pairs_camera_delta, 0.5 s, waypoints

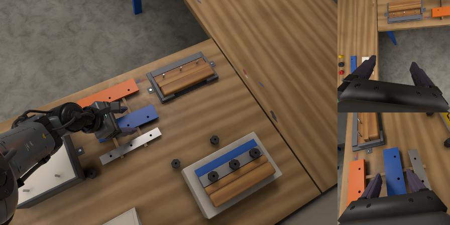R -131 25 690, 52 4 85, 44 84 -31, 68. L -47 -500 673, 24 61 75, -95 32 5, 94. Base. Camera 1552, 5 -37 -93

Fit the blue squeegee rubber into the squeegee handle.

R: position x=+0 y=+2 z=+3 rotation rx=+0.0 ry=-0.1 rz=+0.0 grip=-40 | L: position x=+0 y=+0 z=-1 | base forward=+0 left=+0 turn_left=+0.0
